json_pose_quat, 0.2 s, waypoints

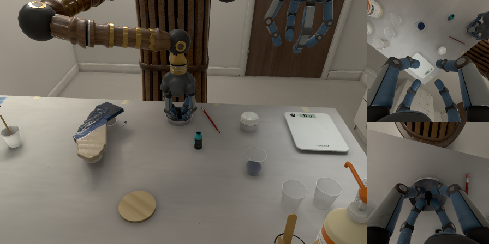R 441 72 23, -1 0 -100, 55 84 0, 29, tips 0 -23 178, 23 0 178, 0 25 178, -23 0 178. L 570 396 365, 0 0 -100, 0 -100 0, 64, tips 0 42 179, 41 0 179, 0 -42 179, -41 0 179. Camera 1343 152 637, -81 -6 -58, -7 100 0
{"right": {"position": [0.441, 0.072, 0.023], "rotation": [0.004, -0.285, -0.959, 0.001], "gripper": 0.029, "thumb": [0.000, -0.023, 0.178], "index": [0.023, 0.000, 0.178], "middle": [0.000, 0.025, 0.178], "ring": [-0.023, 0.000, 0.178]}, "left": {"position": [0.570, 0.396, 0.365], "rotation": [0.000, 1.000, -0.001, -0.001], "gripper": 0.064, "thumb": [0.000, 0.042, 0.179], "index": [0.041, 0.000, 0.179], "middle": [0.000, -0.042, 0.179], "ring": [-0.041, 0.000, 0.179]}}

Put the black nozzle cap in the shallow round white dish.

{"right": {"rotation": [-0.001, -0.289, -0.957, 0.002], "gripper": 0.030, "thumb": [0.000, -0.025, 0.178], "index": [0.024, 0.000, 0.179], "middle": [0.000, 0.025, 0.179], "ring": [-0.025, 0.000, 0.178]}, "left": {"position": [0.570, 0.395, 0.365], "gripper": 0.063, "thumb": [0.000, 0.041, 0.179], "index": [0.042, 0.000, 0.179]}}
